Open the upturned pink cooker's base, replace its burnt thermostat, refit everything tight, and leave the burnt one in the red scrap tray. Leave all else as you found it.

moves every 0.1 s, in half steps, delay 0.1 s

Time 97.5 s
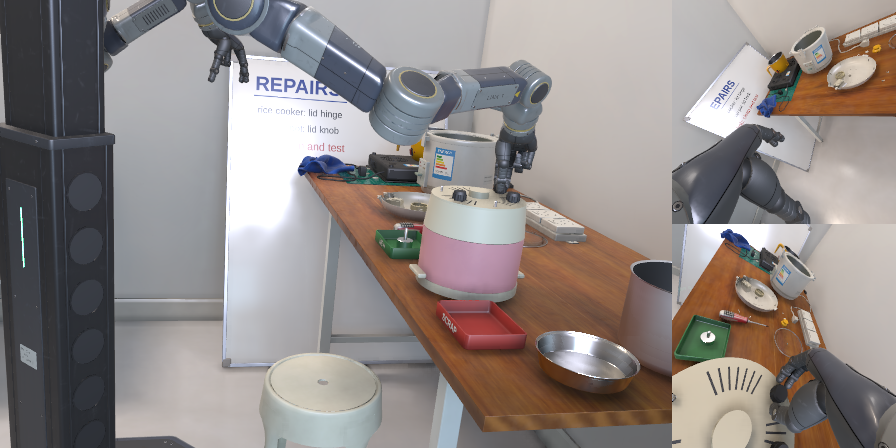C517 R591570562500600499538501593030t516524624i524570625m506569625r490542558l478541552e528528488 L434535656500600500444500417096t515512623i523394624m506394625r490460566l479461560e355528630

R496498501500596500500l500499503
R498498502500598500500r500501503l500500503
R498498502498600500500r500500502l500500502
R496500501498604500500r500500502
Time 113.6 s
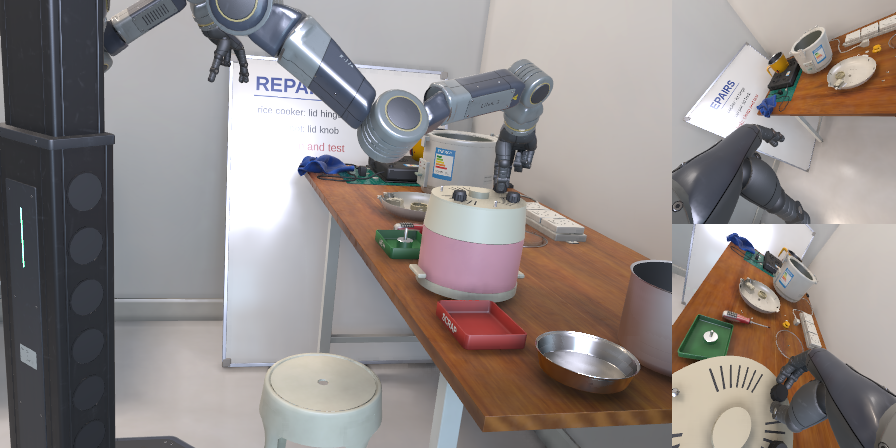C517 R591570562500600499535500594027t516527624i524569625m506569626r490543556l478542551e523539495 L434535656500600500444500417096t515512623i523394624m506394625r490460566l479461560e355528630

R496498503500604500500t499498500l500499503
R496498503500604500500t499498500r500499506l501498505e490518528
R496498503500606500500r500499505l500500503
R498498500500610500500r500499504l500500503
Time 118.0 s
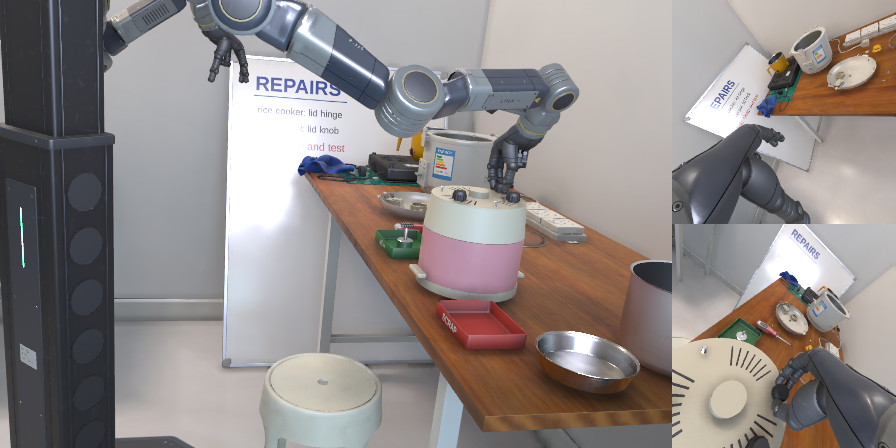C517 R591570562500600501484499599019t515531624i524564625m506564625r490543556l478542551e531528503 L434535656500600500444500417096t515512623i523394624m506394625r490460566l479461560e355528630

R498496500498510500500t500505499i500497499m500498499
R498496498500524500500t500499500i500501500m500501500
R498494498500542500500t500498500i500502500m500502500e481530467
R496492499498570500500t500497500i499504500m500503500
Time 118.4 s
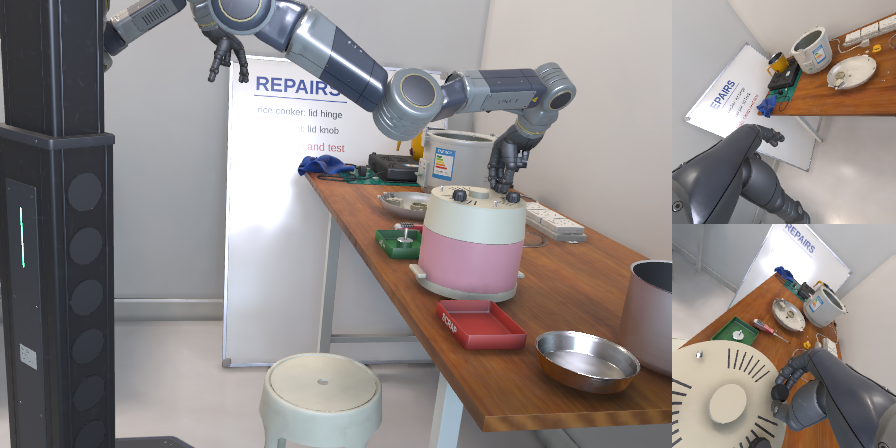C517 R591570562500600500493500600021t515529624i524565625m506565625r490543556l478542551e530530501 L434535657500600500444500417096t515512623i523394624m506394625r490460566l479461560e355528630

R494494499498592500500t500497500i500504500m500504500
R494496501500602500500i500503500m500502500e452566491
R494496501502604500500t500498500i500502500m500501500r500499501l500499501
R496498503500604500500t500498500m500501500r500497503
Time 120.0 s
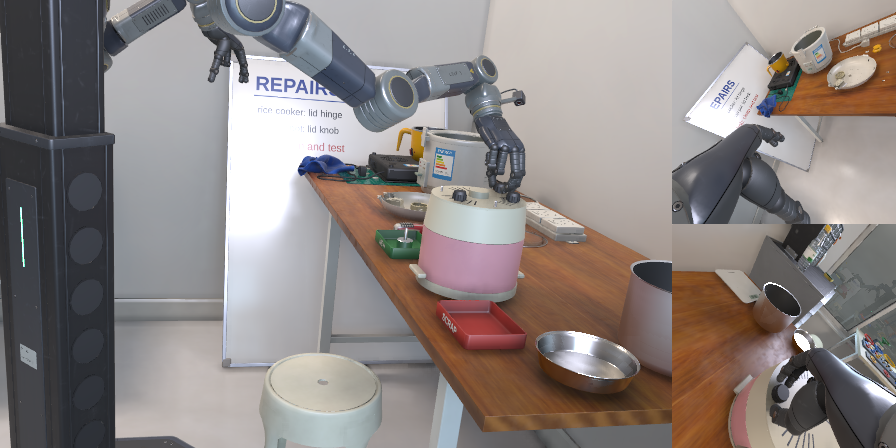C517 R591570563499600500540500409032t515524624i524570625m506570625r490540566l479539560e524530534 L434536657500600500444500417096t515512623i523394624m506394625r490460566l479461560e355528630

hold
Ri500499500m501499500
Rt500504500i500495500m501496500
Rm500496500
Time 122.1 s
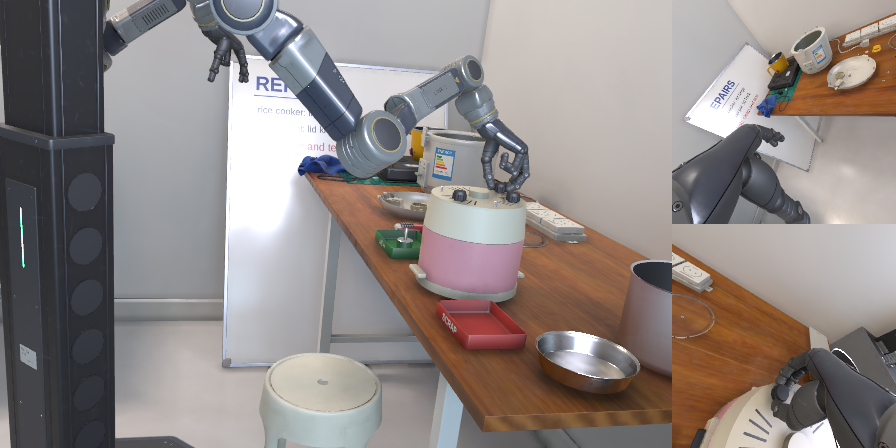C517 R591570563500600500600500503019t516530624i524565625m506564625r490541558l479540552e518547507 L434535656500600500444500417096t515512623i523394624m506394625r490460566l479461560e355528630

R497500496502394500500t501515496i498491498m500492497r500501499l500501499
R497498496502396502500r500502499
R497498496500396500500t501515495
R498500498500396500500
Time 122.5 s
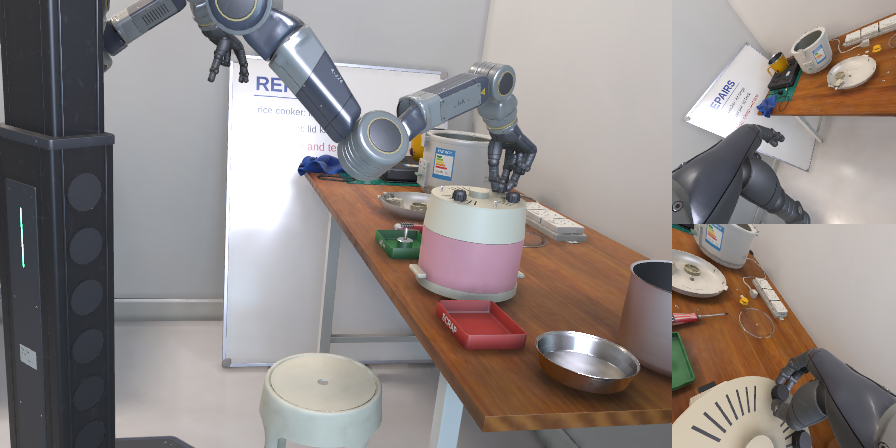C517 R591570562500600500568500573018t516531624i523565625m506563625r490542556l478541551e518546496 L434535656500600500444500417096t515512623i523394624m506394625r490460566l479461560e355528630

R498500498500396502500
R498498498500402502500
R498498498502420500500
R498498498502446500500
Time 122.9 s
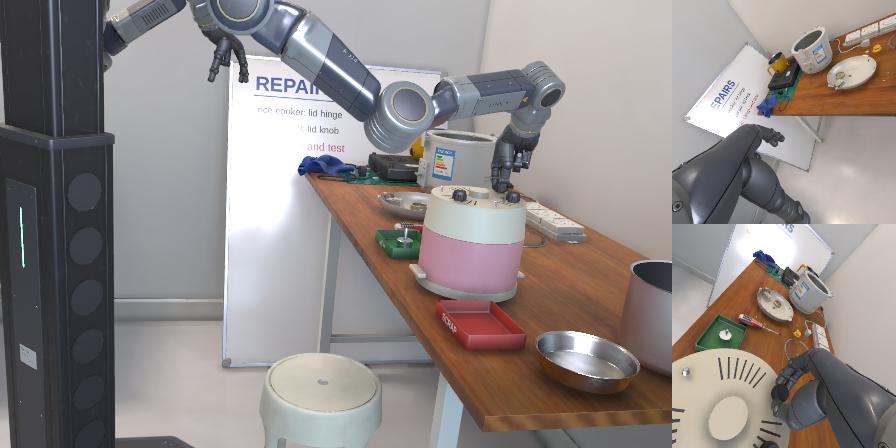C517 R591570562500600500501500600018t516531624i523565625m506563625r490543556l478541551e527534500 L434535657500600500444500417096t515512623i523394624m506394625r490460566l479461560e355528630

R498498498500474500500t499512496i499492497m500494497
Rt499509497i499494498m500495498
hold
hold
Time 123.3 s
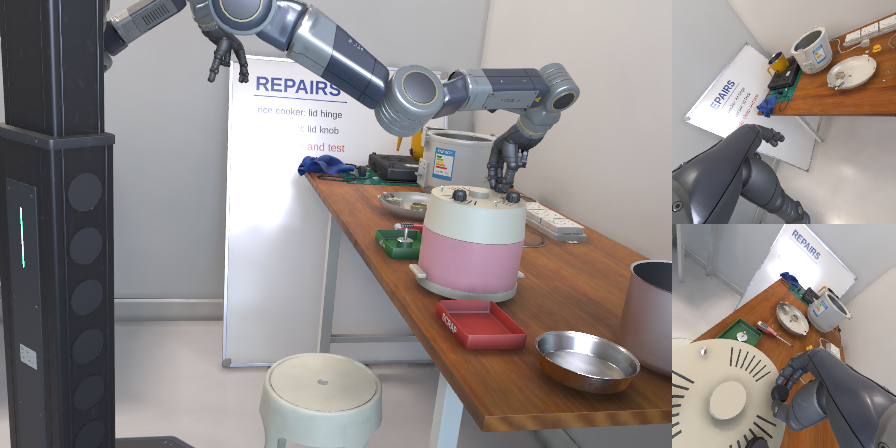C517 R591570563499600500483500599019t515530624i523564625m506563625r490543556l478541551e531528505 L434535657500600500444500417096t515512623i523394624m506394625r490460566l479461560e355528630

R498498498500504498500t500506499i500497499m500497499
R497498496500510498500t500501500i500499500m500499500
R497496496500524500500t500499500i500501500m500501500e490518477
R498494498500544500500t500497500i500503500m500502500
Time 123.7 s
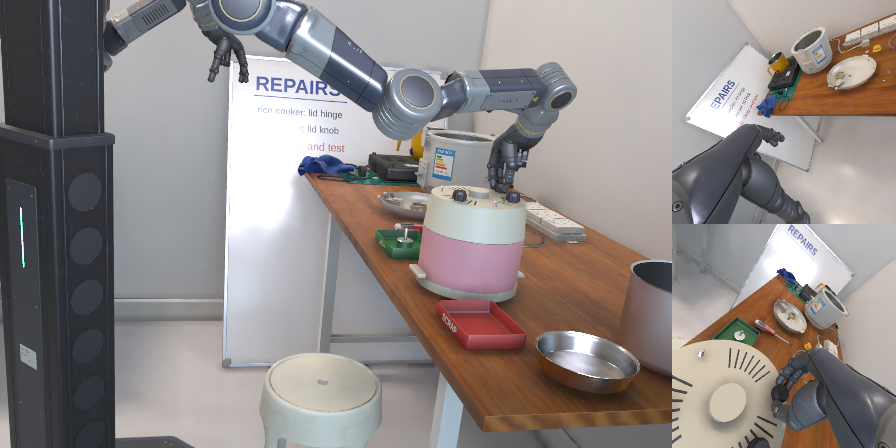C517 R591570562500600500489500599021t515529624i524565625m506564625r490543556l478541551e530529504 L434535657500600500444500417096t515512623i523394624m506394625r490460566l479461560e355528630

R498494498500570500500t500496500i500504500m500503500
R496494499500592500500
R494494501500602500500
R494496503500604500500
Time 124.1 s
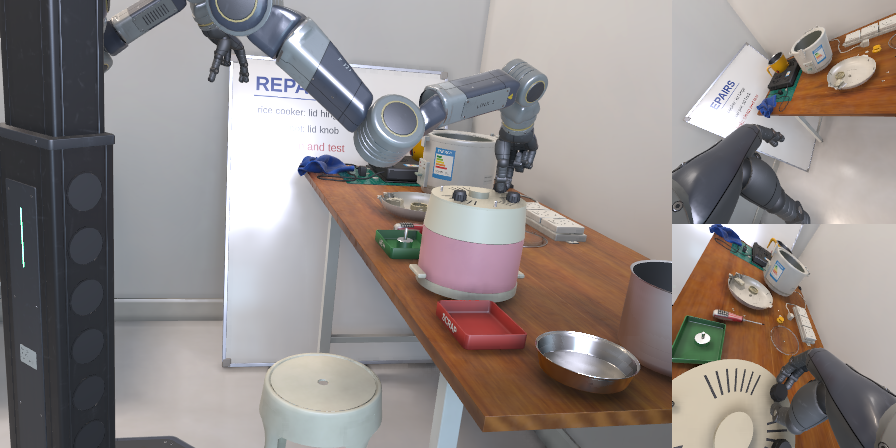C517 R591569562500600499544501590028t515525624i524569625m506568626r490543556l478541551e523539496 L435535656500600500444500417096t515512623i523394624m506394625r490460566l479461560e355528630

R496496503500604500500m500502500r500499502l500499501
R496498503500604500500r500497503l501497503
R498498502500606500500t500499501m500502500r500498506l501498505e503502544
R498498502500608500500i500501500r500499504
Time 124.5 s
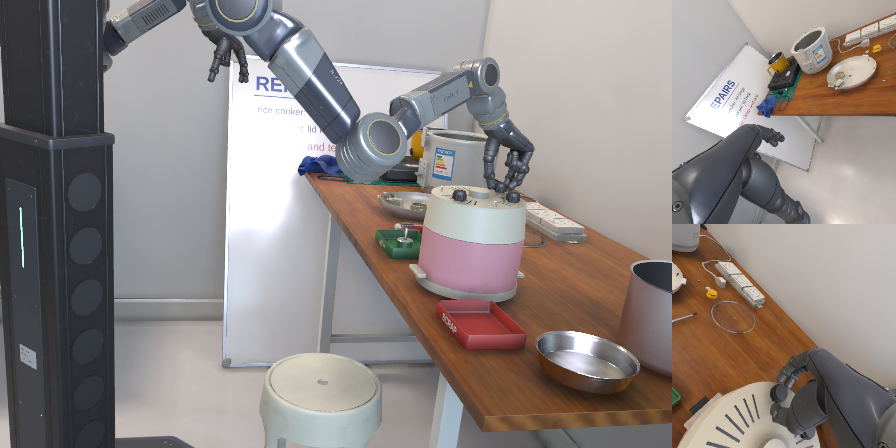C517 R590569563499600500595501532030t515525624i524570625m506569626r490541558l479539553e517547498 L434535657500600500444500417096t515512623i523394624m506394625r490460566l479461560e355528630

R500498500498610500500t500499500l500500502
R498500500498610500500r500500502l500500502
R498500500498610500500e529452593
R498500500498610500500r500500502
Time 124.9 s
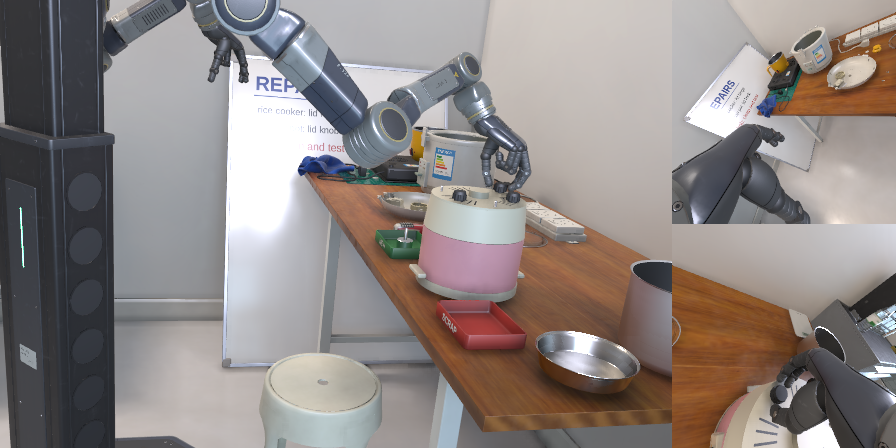C517 R591569563500600501588500453032t514524624i524570625m506570626r490540563l478539557e521544513 L434536657500600500444500417096t515512623i523394624m506394625r490460566l479461560e355528630

R498500500498596500500r500500502l501500502
R496504501498574502500r500500502
R496502499498546500500r500500502
R496500499500518500500l500500501
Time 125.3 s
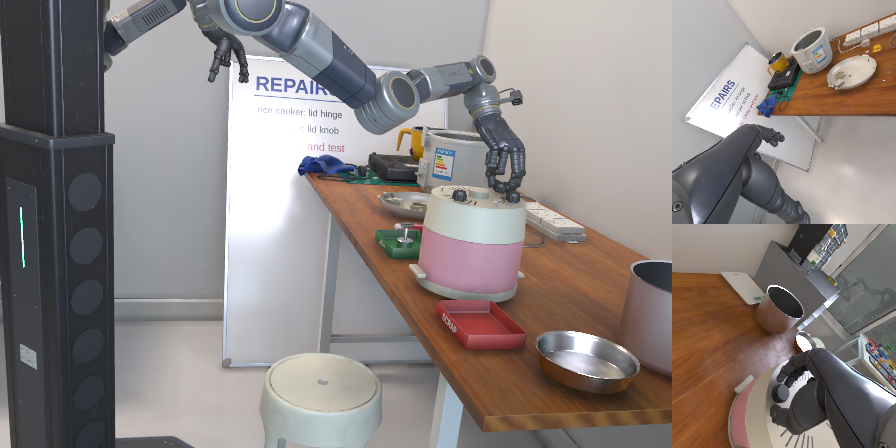C517 R591570563500600500542500409032t514524624i524570625m506570626r490540565l479539559e524532531 L434536657500600500444500417096t515512623i523394624m506394625r490460566l479461560e355528630

R497498496
hold
hold
hold
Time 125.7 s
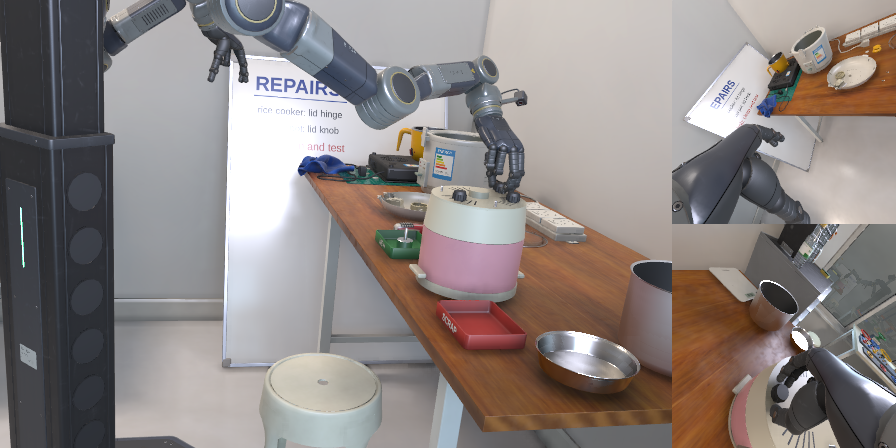C517 R591570563500600500539500408032t514524624i524570625m506570626r490540566l479539560e525530533 L434535656500600500444500417096t515512623i523394624m506394625r490460566l479461560e355528630

Rt501504500i500495500m500494500
hold
Ri500495500m500494500
Rt500503500i500495500m500500499
Rt500503500i500496500
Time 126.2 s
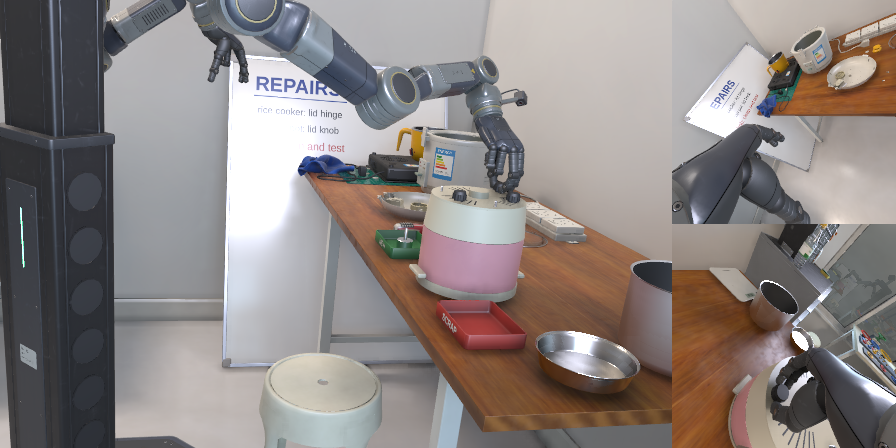C517 R591570563500600500539500408024t515527624i524566626m506566626r490540566l479539560e525530533 L434535657500600500444500417096t515512623i523394624m506394625r490460566l479461560e355528630

Rt500503500i500500499
Rt500503499i499497499m500496499l500500499
Rt501508498i499493498m500493498r500500497l500500498
Rt501510497i499491498m500492498l501500497
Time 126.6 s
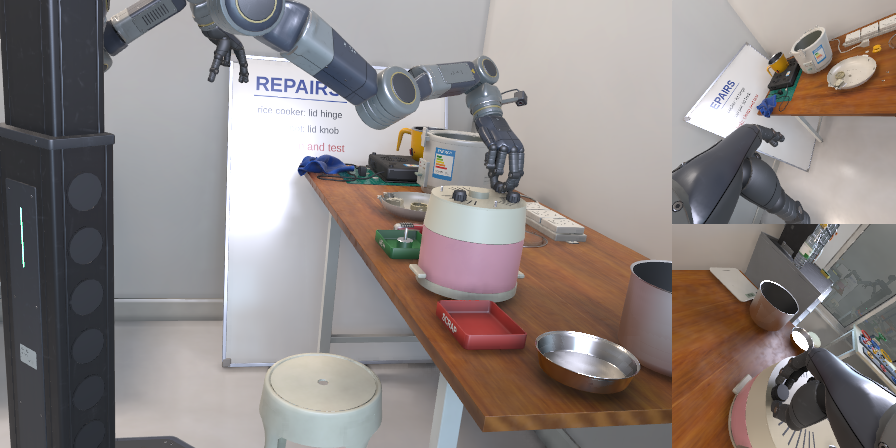C517 R591570563500600500539500408021t515530624i524565625m506566625r490540566l479539560e525530533 L434535657500600500444500417096t515512623i523394624m506394625r490460566l479461560e355528630

Rt501511497i499491498m500492498r500500497
R498498500500494500500t501512497r500500497l501501497
R498498500500472500500t501511497i499493498m500494498r500500497
R498498500500446500500t501512496i498492497m500493497r500500497l500500498
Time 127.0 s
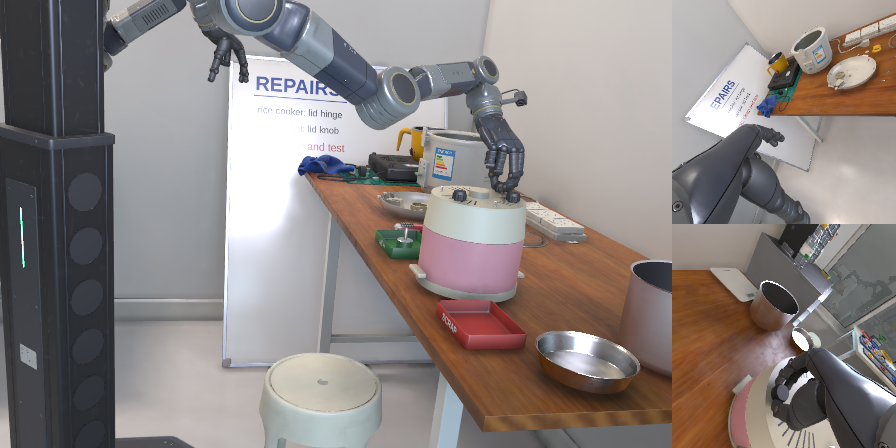C517 R591570563500600500540500409019t515530624i524563626m506564625r490540562l479539556e525530533 L434535656500600500444500417096t515512623i523394624m506394625r490460566l479461560e355528630

R498498498500418500500t501514495i498491497m499492496r500500497l500500498e488556423
R496498499502398500500t501515495m499491496l500501498
R496498499502392500500t501512497i499493498m500493498r500501498l500501498e477550404
R496498499500392500500t501510497i499494498m500494498r500501498l500501498
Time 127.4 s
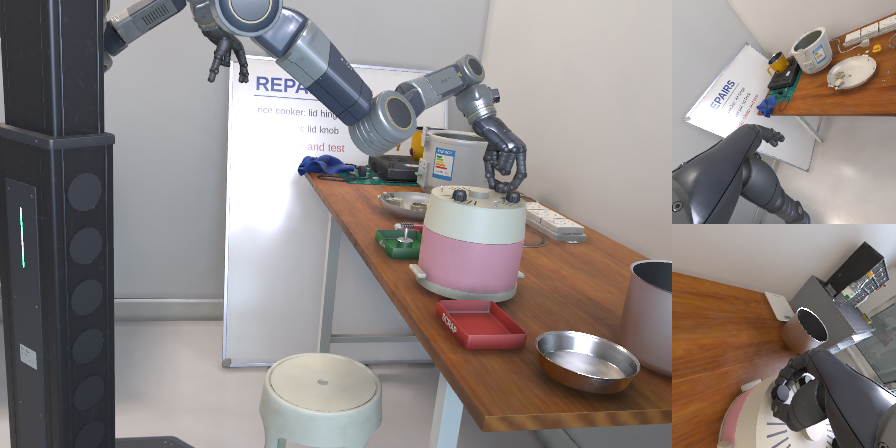C517 R591570563499600500583500445018t515530624i524563625m506564625r490540559l479540553e522541518 L434535657500600500444500417096t515512623i523394624m506394625r490460566l479461560e355528630

R496498499500390500500t501512497i499493498m500493498
R496498499500390500500t500514496i499492498m500492497r499501499l500501499e483512432
R495498497502394500500t500515495i499491497
R497500496502396502500r499501499
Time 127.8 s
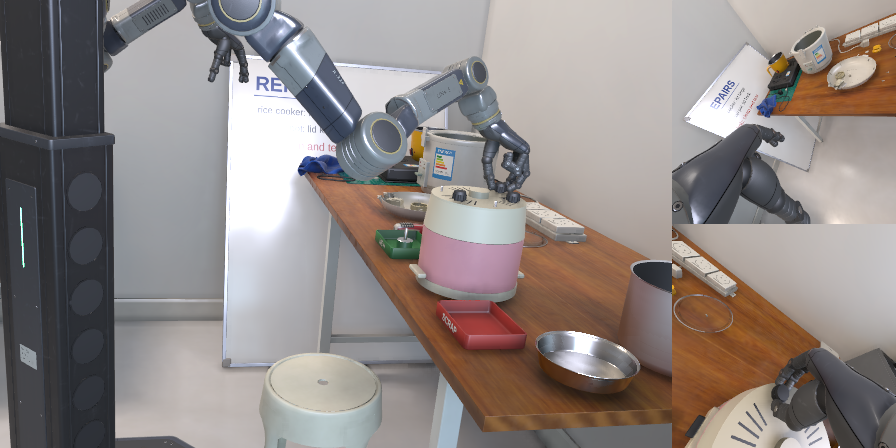C517 R591570563500600499597500524018t516530624i524563625m506564625r490541557l478541551e518547501 L434535656500600500444500417096t515512623i523394624m506394625r490460566l479461560e355528630

R498500498500396502500m500491496r500502499
R497498496500396500500
R499498496502396502500
R500498498500398502500
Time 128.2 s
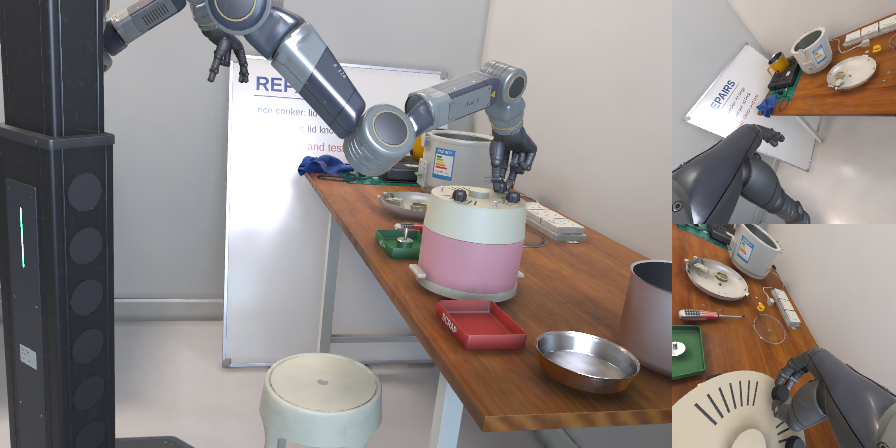C517 R591570563500600499552501585018t515530623i524563625m506564625r490543556l478542551e521542495 L434535656500600500444500417096t515512623i523394624m506394625r490460566l479461560e355528630

R500494498500412500500
R498492498502432500500
R498492498502460500500
hold
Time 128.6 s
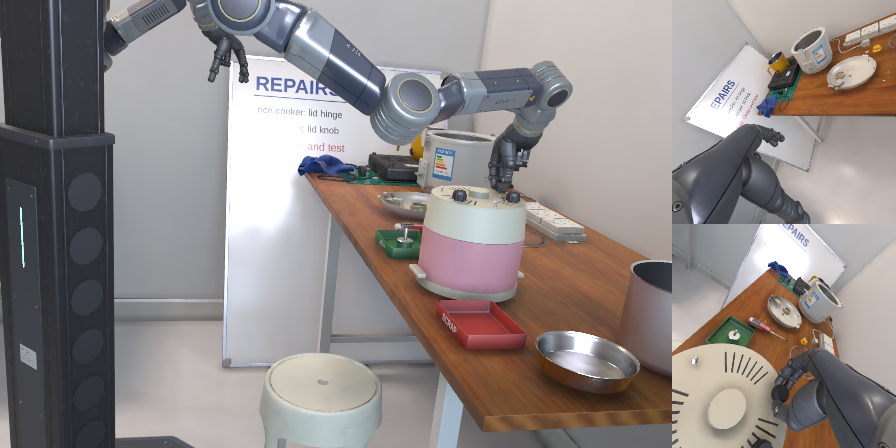C517 R591570563500600500490500599018t515530623i524562625m506564625r490543556l478542551e530530502 L434536657500600500444500417096t515512623i523394624m506394625r490460566l479461560e355528630

Rt502510498i498495499m500494498
hold
hold
R498496498
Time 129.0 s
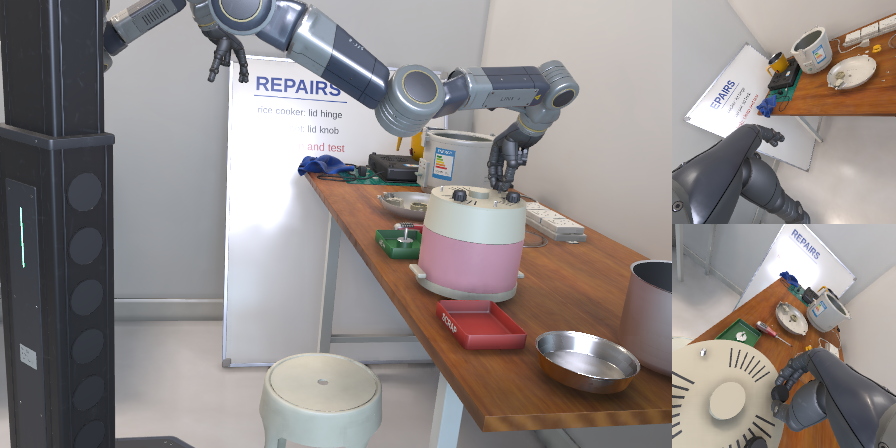C517 R591569562500600500484500599019t516530624i524563625m506564625r490543556l478542551e531528504 L434535656500600500444500417096t515512623i523394624m506394625r490460566l479461560e355528630

R498492498
R498482498
R496472499500502500500
R476474504500516500500e490516473
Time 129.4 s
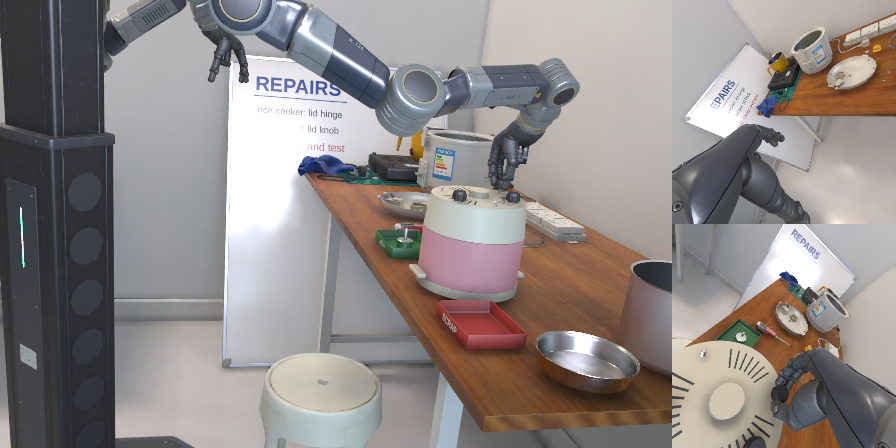C517 R591568562500600500484500599019t516530624i523563625m506564625r490543556l478542551e531527504 L434535657500600500444500417096t515512623i523394624m506394625r490460566l479461560e355528630

R453482507500534500500
R441488511500544500500t500511497
R433500512500550500500t500513496i499494498
R429512515500552500500t500515496i499493498m500493498
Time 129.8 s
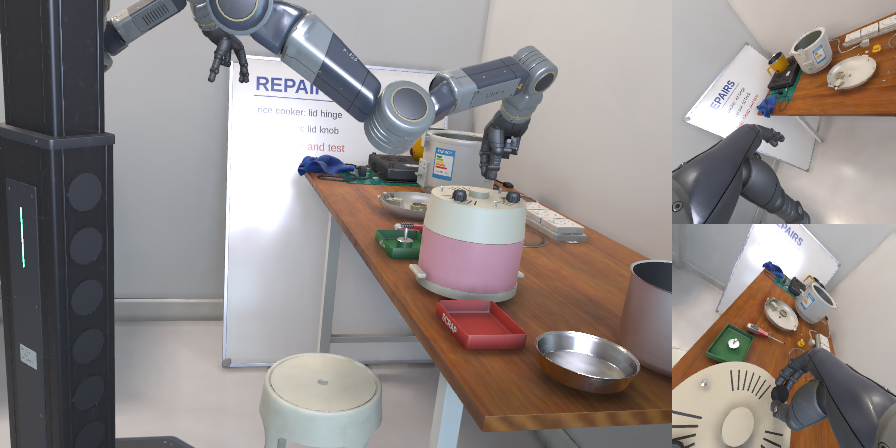C517 R583564564500600500505500600019t516529624i523563625m506564625r490543556l478542551e526536496 L434535656500600500444500417096t515512623i523394624m506394625r490460566l479461560e355528630

R451524512500534502500t500516495i499492498m500492497
R481530505500512502500t501516495
R498526498500502500500t501513496i499493498
R500516498t501510497i499495498m500494497
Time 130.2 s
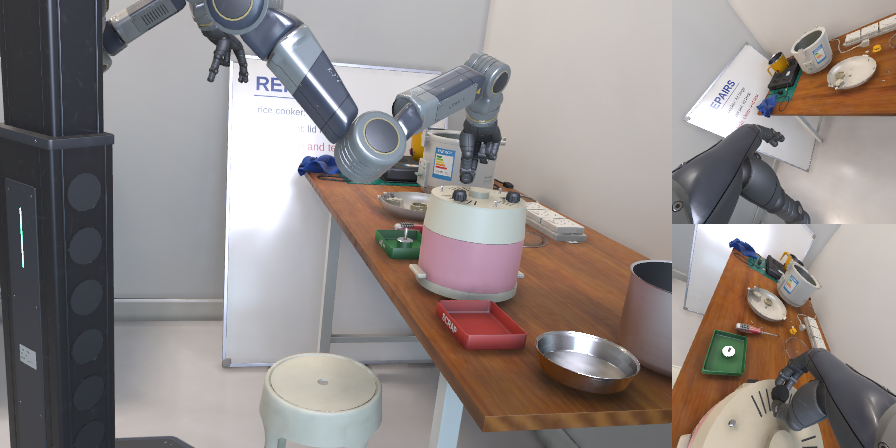C517 R573568566500600500530500595018t515530624i524563626m506564625r490543556l478542551e516547492 L434535657500600500444500417096t515512623i523394624m506394625r490460566l479461560e355528630

R498506498
R498502498m499494498
hold
hold
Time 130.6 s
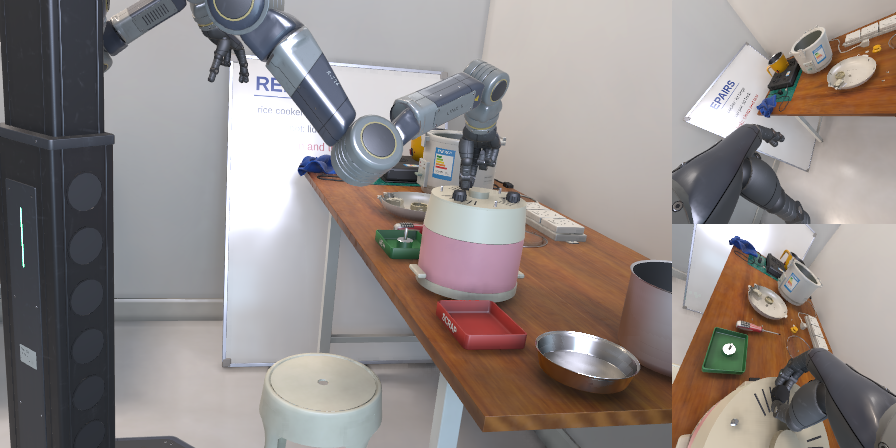C517 R574571566500600500530500595019t515530624i524563625m506564625r490543556l478542551e515548492 L434535656500600500444500417096t515512623i523394624m506394625r490460566l479461560e355528630

hold
Rt500509498i499496499m500495498
Rt500503499i500498499m500498499
Rt500499500i500501500m500501500
Rt500498500i500502500m500502500
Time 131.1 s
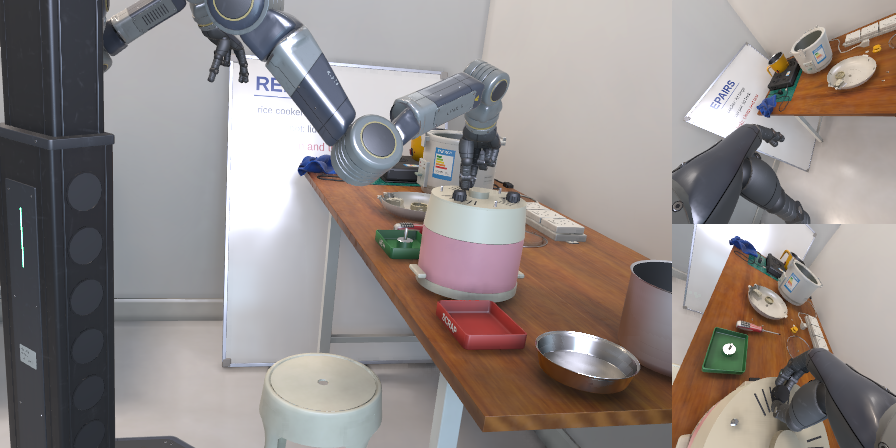C517 R574571566500600500530500595019t515529624i524563625m506564625r490543556l478542551e515548492 L434535657500600500444500417096t515512623i523394624m506394625r490460566l479461560e355528630

Rt500497500i500503500m500503500
Rt500496500i500504500m500504500
Rt500489500i500512500m500511500r500499502l501498502
Ri500512500m500511500r500498506l501498506
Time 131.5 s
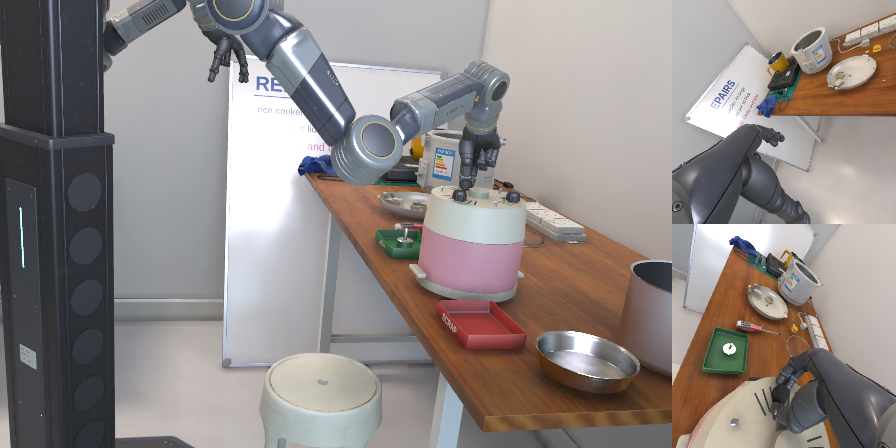C517 R574571566500600500530500595026t515526624i524566625m506568625r490543556l478542551e515548492 L434535657500600500444500417096t515512623i523394624m506394625r490460566l479461560e355528630

Rt500493500i500511500m501507500r500498504l500499504
Ri500504500r500498506l500499502
Rr500499505l500500502
Ri500499500m500501500
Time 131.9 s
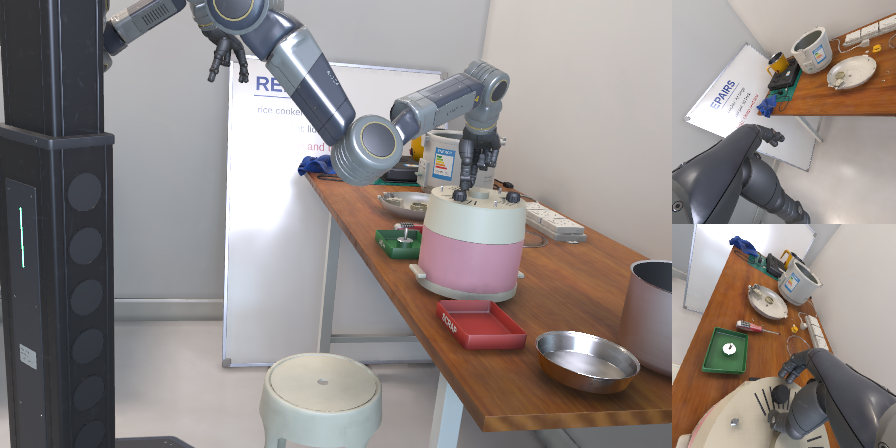C517 R574571566500600500530500595047t515516624i524579625m506578625r490541561l478539556e515548492 L434535657500600500444500417096t515512623i523394624m506394625r490460566l479461560e355528630

Rt500499500r500500502
R498490500l500500502
R498482498500502500500
R500468484500512500500
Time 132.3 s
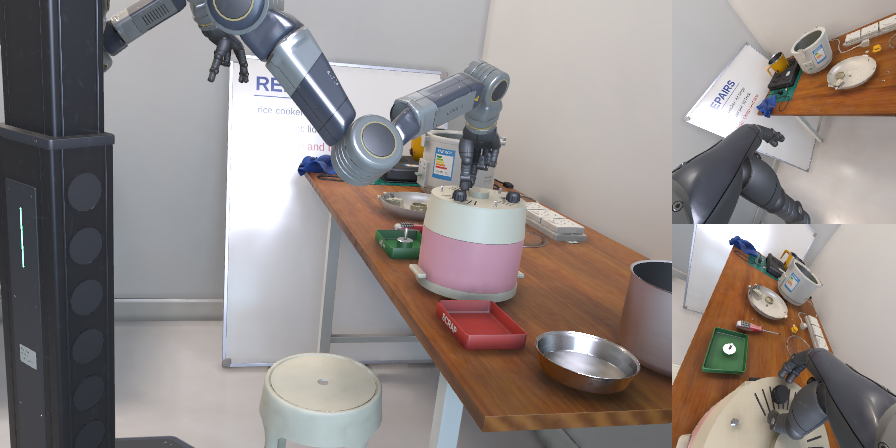C517 R574571566500600500530500595048t515515624i524578625m506579625r490540566l478539558e515547492 L434535657500600500444500417096t515512623i523394624m506394625r490460566l479461560e355528630

R505460467500526500500l501500501e499496480
R511470442500548500500e484508472
R514490423500562500500e467522473
R511502440500550500500
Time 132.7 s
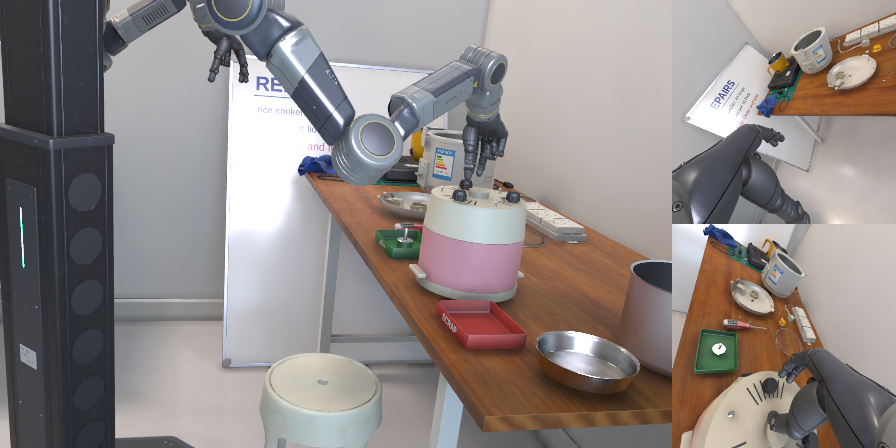C517 R575564561500600500544500590048t515515624i524578625m506579625r490540566l479539559e514548489 L434536657500600500444500417096t515512623i523394624m506394625r490460566l479461560e355528630

R505504469500528500500
R500504490
R499502496
hold
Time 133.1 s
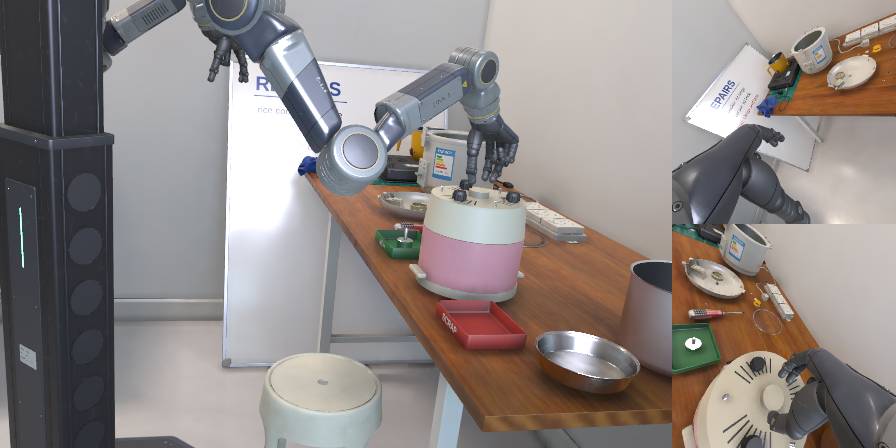C517 R577565550500600500569500572048t515515624i524578625m506579625r490540566l479539559e509551486 L434535656500600500444500417096t515512623i523394624m506394625r490460566l479461560e355528630

R498500498
hold
hold
R498504500
R496512501
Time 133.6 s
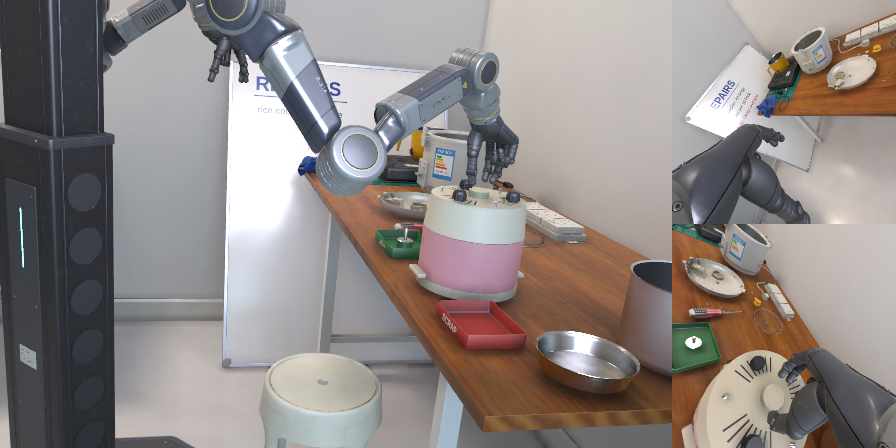C517 R577565550500600500569500572048t515515624i524578625m506579625r490540566l479539559e509551486 L434535656500600500444500417096t515512623i523394624m506394625r490460566l479461560e355528630

R496520501
R498524498
R498520498
R498512498
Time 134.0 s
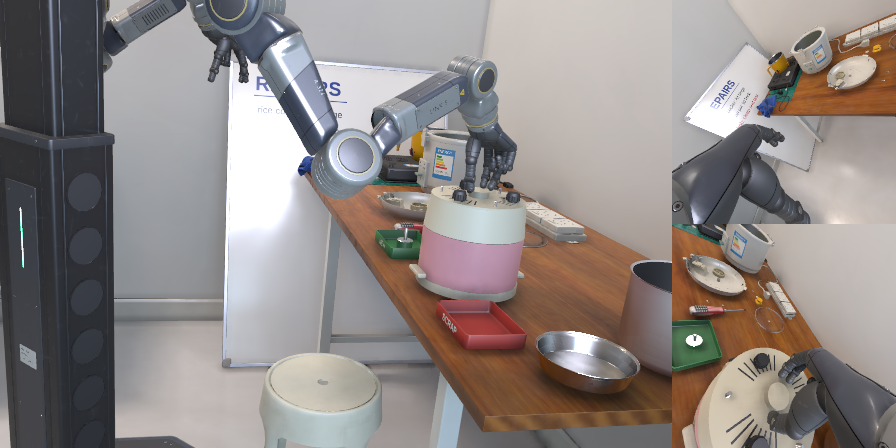C517 R577569551500600500569500572048t515515624i524578625m506579625r490540566l479539559e507553487 L434535657500600500444500417096t515512623i523394624m506394625r490460566l479461560e355528630

R498504498
hold
hold
Rt500504500i500496500m500496500
R498498498500502500500t500505500i500495500
